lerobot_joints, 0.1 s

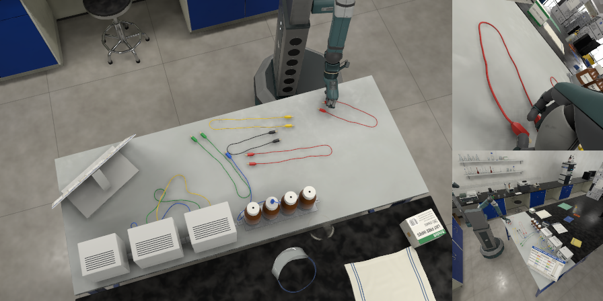R joints 97 45 122 -24 -14, 5 -496 14, -14 -1 -99, 7 -100 0, 13, tips 18 27 106, 18 67 108, 7 43 74. Torso joints 661. Base. Camera -471 -1582 1943, 0 41 -91, 100 -5 -3
{"j1.pos": 97.1, "j2.pos": 45.0, "j3.pos": 121.6, "j4.pos": -24.3, "j5.pos": -13.6, "grip.pos": 14, "thumb_x.pos": 17.8, "thumb_y.pos": 26.8, "thumb_z.pos": 106.3, "index_x.pos": 17.6, "index_y.pos": 66.9, "index_z.pos": 107.7, "middle_x.pos": 6.6, "middle_y.pos": 43.3, "middle_z.pos": 74.4, "t1.pos": 661.4, "forward.pos": 0.0, "left.pos": 0.0, "turn_left.pos": 0.0}

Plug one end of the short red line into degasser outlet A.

{"j1.pos": 97.1, "j2.pos": 47.6, "j3.pos": 120.6, "j4.pos": -26.1, "j5.pos": -13.0, "grip.pos": 14, "thumb_x.pos": 17.8, "thumb_y.pos": 26.7, "thumb_z.pos": 106.3, "index_x.pos": 17.6, "index_y.pos": 66.9, "index_z.pos": 107.6, "middle_x.pos": 6.6, "middle_y.pos": 43.3, "middle_z.pos": 73.7, "t1.pos": 661.4, "forward.pos": 0.0, "left.pos": 0.0, "turn_left.pos": 0.0}
